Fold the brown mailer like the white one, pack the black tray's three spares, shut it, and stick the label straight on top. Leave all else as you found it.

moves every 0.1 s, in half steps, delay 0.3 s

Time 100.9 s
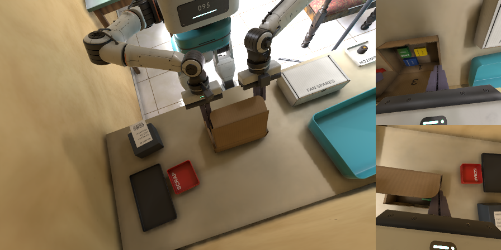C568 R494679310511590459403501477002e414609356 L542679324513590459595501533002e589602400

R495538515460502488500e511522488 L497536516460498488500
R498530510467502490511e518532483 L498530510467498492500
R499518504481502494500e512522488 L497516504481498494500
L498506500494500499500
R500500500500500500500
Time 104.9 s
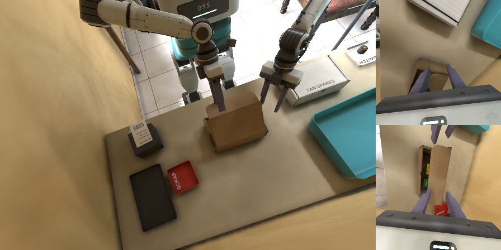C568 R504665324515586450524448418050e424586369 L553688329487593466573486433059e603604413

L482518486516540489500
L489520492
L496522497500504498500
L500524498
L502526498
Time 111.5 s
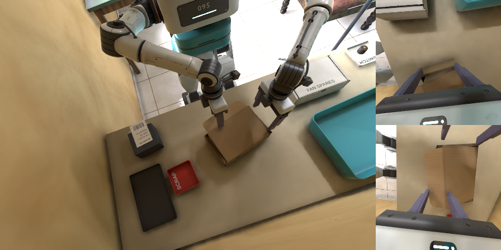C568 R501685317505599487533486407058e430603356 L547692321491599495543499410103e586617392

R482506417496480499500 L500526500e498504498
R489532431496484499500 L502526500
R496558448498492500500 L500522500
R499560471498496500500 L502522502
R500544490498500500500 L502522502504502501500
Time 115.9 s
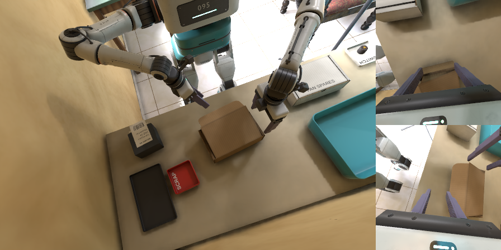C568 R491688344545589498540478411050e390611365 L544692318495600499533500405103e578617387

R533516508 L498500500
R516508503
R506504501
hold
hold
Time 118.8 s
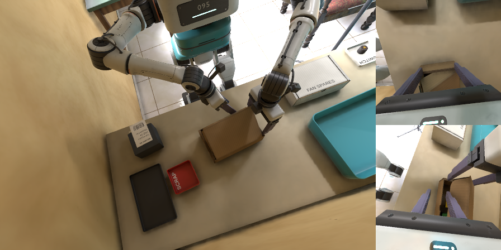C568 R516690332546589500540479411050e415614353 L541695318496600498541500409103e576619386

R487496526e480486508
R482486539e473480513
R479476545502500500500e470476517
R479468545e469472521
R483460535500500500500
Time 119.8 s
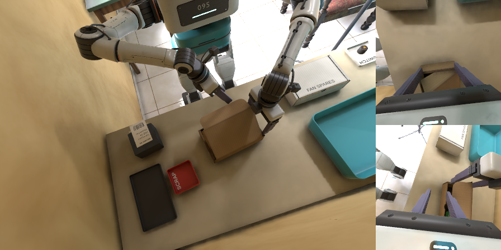C568 R512677341548588496539474412050e407605359 L541695318496600498541500409103e576619386

R526494440483500493500e517496495
R518500461491500496500
R509504477496500497500
hold
hold
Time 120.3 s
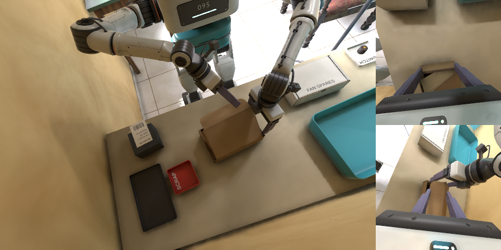C568 R518666327557579477536451421050e408602361 L541695318496600498541500409103e576619386

hold
R501504494
R501506494
R503520494500502500500
R503536493
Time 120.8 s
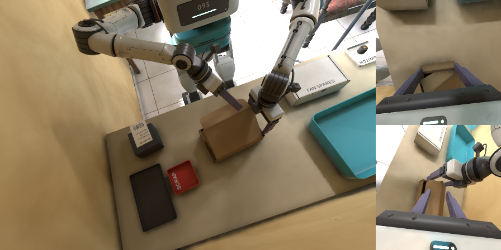C568 R519666324558578475535449422050e409602360 L541695318496600498541500409103e576619386

R507544487
R507544483
R507542483
R507540483
R507536483
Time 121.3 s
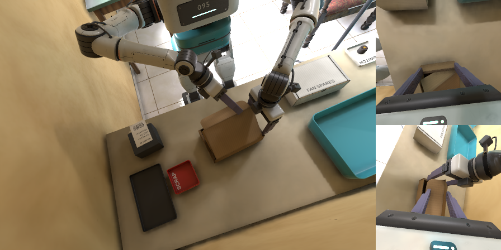C568 R520673323558577474535448422050e410604359 L541695318496600498541500409103e576619386

R507536485
R504532489
R504530491
R503528493e509502498
R501526496500500500507
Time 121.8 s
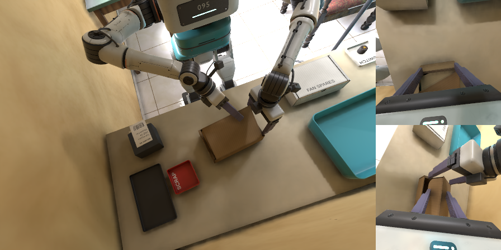C568 R521682320558578475535449422051e413609356 L541695318496600498541500409103e576619386

R497522504
R494520509506500503500
R494522511517500509500
R494524509528500514500
R495522507532500514500
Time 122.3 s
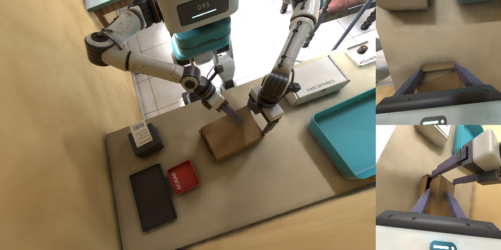C568 R521688321558578475535449421051e414610355 L541695318496600498541500409103e576619386

R497524507532500514500
R499522506528500512500
R499522504522500510500
R500522502517500507500
R502522500511500504500
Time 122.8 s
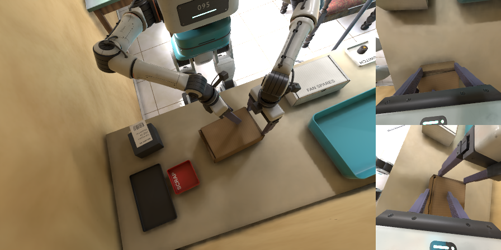C568 R519693324548588496539474412058e418616352 L541695318496600498541500409103e576619386

R502518500506500503500
R500516500
hold
R500512500
R500494500
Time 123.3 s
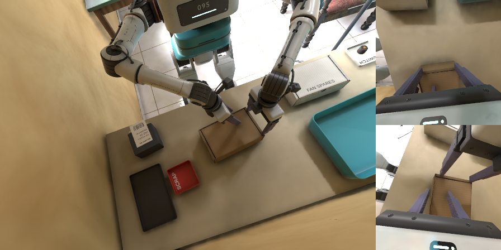C568 R519696324544589504540485409058e422620350 L541695318496600498541500409103e576619386

R500476500
R494468497
R487474495e489482506
R491486496
hold
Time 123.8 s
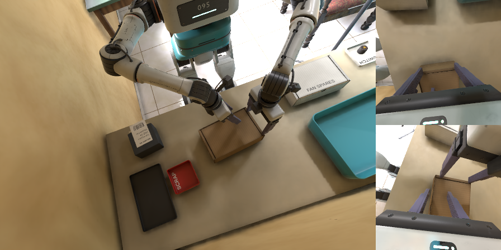C568 R519692325544590505540485410058e422619351 L541695318496600498541500409103e576619386

R501502496
hold
hold
R501504496
R501506494
R502508492
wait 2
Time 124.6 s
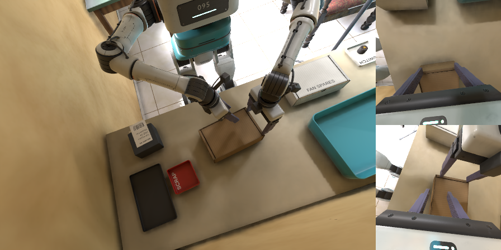C568 R517689325544590505540485409058e420616352 L541695318496600498541500409103e576619386

R501500496502500500496 L502538502
R487482491 L502516502
R471466484502504500500 L502488502503498496460e493484503
R443468479507528495500 L500458510500492498460e500466510
R416480480512556490500 L499436518496482499460e513456519
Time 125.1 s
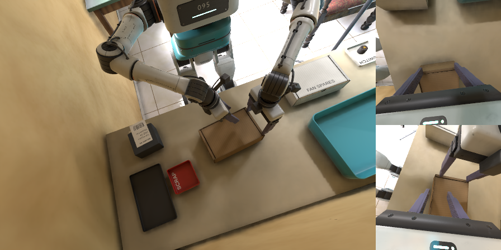C568 R517689324544590506540486409058e420617351 L541695318496600498541500409103e576619386

R405488477514570489500 L498448520496464501500e520460524
R403494475516572489500 L499474518495448503460e520468522
R403498477518570489500 L500488520493442503460e522470523
R403498483516570489500 L499490524493442503463e522470525
R404498491516572491500e420512556 L499490526493442503500e515470525
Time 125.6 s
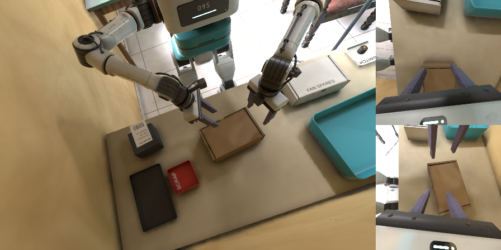C568 R497682318550586493498493400054e401613358 L541684322497600496559498419069e578611390

R405498498518572489500e417538557 L499492526493440503500e511470525
R403500506521566478500 L499492526493440503500e508468524
R406498512523560466500e407576588 L499492526493442503500e504468523
R408500523524558462500e415592604 L497492526493442503500e500468522
R407502529524556462500 L499494526493440503500e496468522
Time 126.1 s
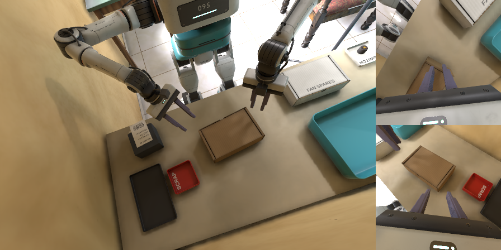C568 R470681316549583473436513424054e378616374 L541681328500599487593496463026e583602397

R410500535522556459500 L499492526493440503500e492468521
R411502540522556459500 L499492526495442503500e488470518
R409502539522554461500 L500494522495450503500e487474516
R409502539522554461500 L499496518496462501500
R409502539524556460500 L500498512498476502500
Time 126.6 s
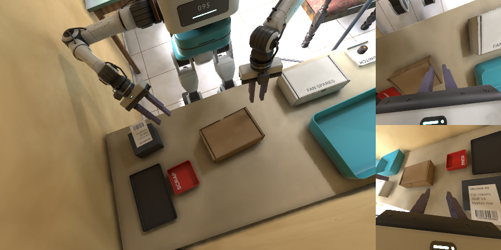C568 R445681324560569459420553473054e356640404 L540679336506598482598498519026e583593403

R409502539524556460500e532562627 L499498504500488502500
R408502541524556460500e544552619
R411500540522554459500e549536605 L500502500
R426502532518544469500e540520579
R447502522512532478500
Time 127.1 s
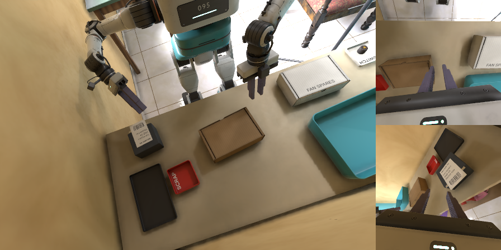C568 R420681335557556440446581525054e359662441 L540678339509598481590500544026e581588406

R472500509506518489500 L500500500
R491500502503506496500
hold
hold
hold
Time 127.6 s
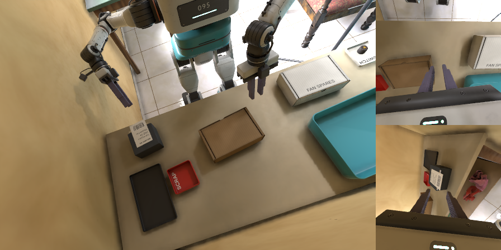C568 R405681341548552430477585547054e369668460 L540678339509598481590500543026e581588406

hold
R500500500
R500498502
R499496504
R500498502
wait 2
B502500499
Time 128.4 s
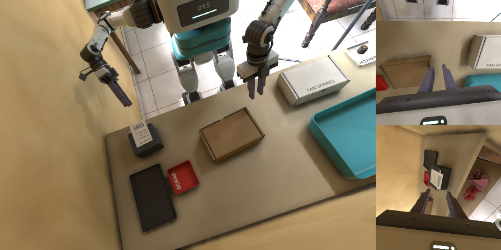C568 R405681342548552430477585547054e369668461 L540678339509598481590500543026e581588406

B511500497
B524500493
B534500491
B533500491
B521500494
hold
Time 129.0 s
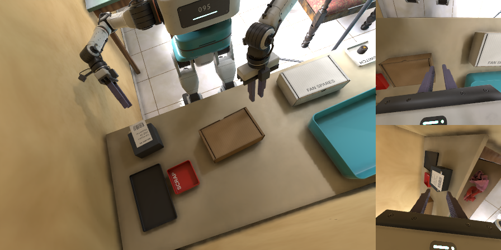C568 R405680338548552429477585547054e370668457 L540678334509598481591500542026e581588400

L499496504498500500500
L500498502
hold
hold
hold
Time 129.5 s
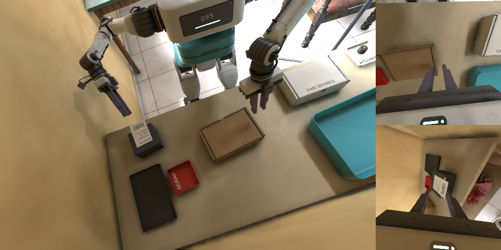C568 R405680330546552428478585548054e373668450 L541678324508598481591500541026e583588389

R508512491e492484498
R514528480e483472493
R520538471e481480482
R525540466
R523532468
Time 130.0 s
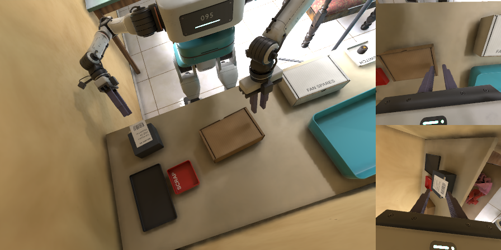C568 R406681330546552428478585548054e372667450 L541678324509598481591500541026e583588390

R515522476500500500460
R509510487500500500460
R503502496500500502460
hold
R500500500500500500467
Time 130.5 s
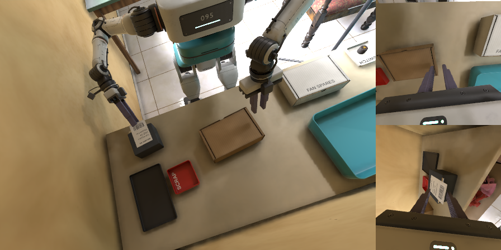C568 R412691322547552429478585548054e367663443 L541678324509598481591500541026e583588390

hold
hold
hold
hold
hold
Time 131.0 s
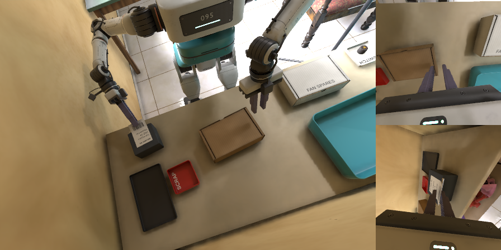C568 R412691321546552429477585548014e366663443 L541678324509598481591500541026e583588390

R500498500
R500486498
R503468494
R507436485e485490471
R517414475500498500500e477484449
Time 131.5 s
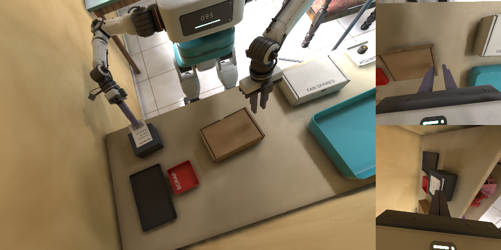C568 R412691321546552429478585548000e366663443 L541678324509598481591500541026e583588390

R542420474500486500500e471474431
R569440479500472500500e471470419
R591468483500460500500e477472410
R605490486500452500500e482466403
R610500489500448498500e487454398
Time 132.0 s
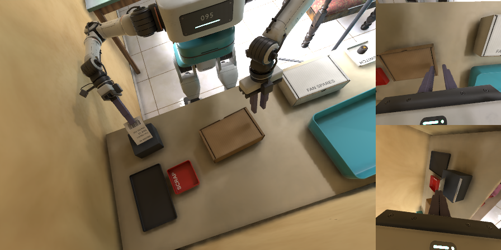C568 R417674317550553431475585547000e361658432 L541678324509598481591500541026e583588390

R610500489498448498500e497442391
R610500489498450500500
R608500490500450500500
R608502490500448500500
R608500489500450500500
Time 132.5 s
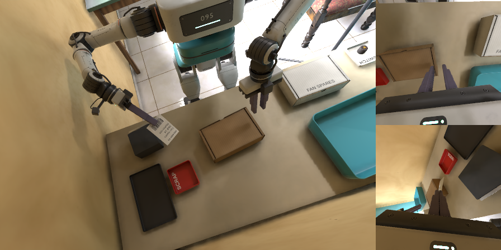C568 R445670313575553460458585532000e357646404 L541678324509598481591500541026e583588390

R610500489500450500500e582440373
R610500489498450500500
R608500489498450500500 L495504493
R608500490500450498500 L487510485
R606500490500452498500 L482514478
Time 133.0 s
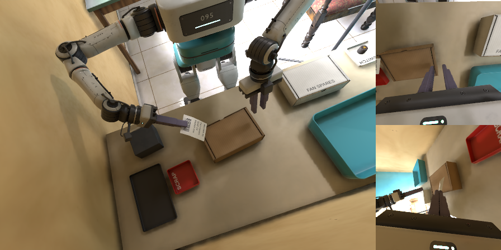C568 R475670309585553500447584509000e371626368 L541678324509598481591500541026e583588390

R600502491498456500500 L479516473
R577514493498468500500 L480514476
R550528493500480500500 L485512481500500500500
R523526496500490500500 L490506488
R506518499 L495502495
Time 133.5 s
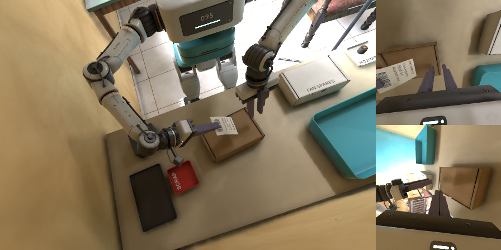C568 R504670306576553538450585483000e408626341 L537681319509598481591500541026e579591385

L498500500
hold
R500500498
hold
R500502500
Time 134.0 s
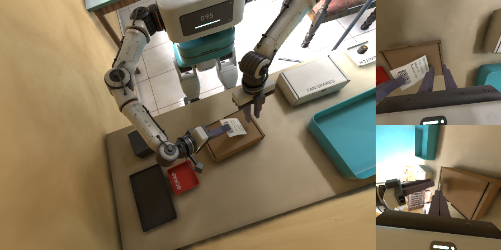C568 R510675306572552546452585478000e421631337 L535683317509598481591500541026e576592383

R500514500
R498526500
R491532496
R479534492 L498502498
R477538491e493516503 L482510490
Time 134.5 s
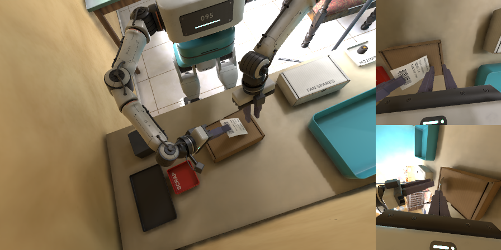C568 R511677306572553546452585478000e421631337 L535683317509598481591500541026e576592383

R483540493e500516500 L462522484
R489538494e504518499 L451530478
R493532497e502514500 L448532476
R496522497 L453532479
R498514498 L466532485
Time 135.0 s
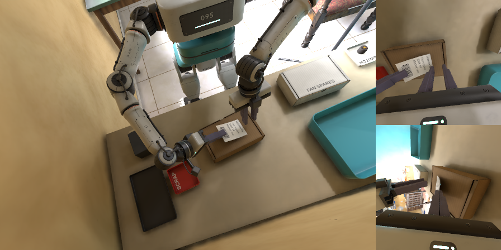C568 R506686304572553546452585479000e420636337 L531685315509598481591500541026e573594380

L481532492
R500502500498502500518 L493530497
L498518498e494504497
L500514500
hold
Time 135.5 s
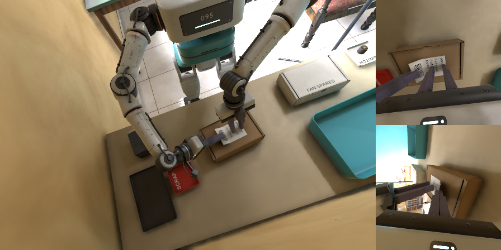C568 R505692304572553546452585478000e421639336 L520694310509598481591500541026e563601373

R494506497 L502514500
R485502493
R472496486502500502500
R454494477
R446488475 L504510501
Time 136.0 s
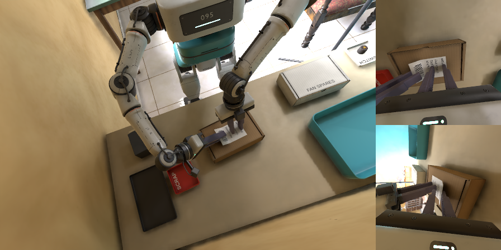C568 R506691304573552545452585478017e420639337 L520695310508598480591501541026e562601373

R431478476 L500496500
R416466482 L496480497
R411454495 L480470490
R415448506 L462476484
R431456509 L457496481
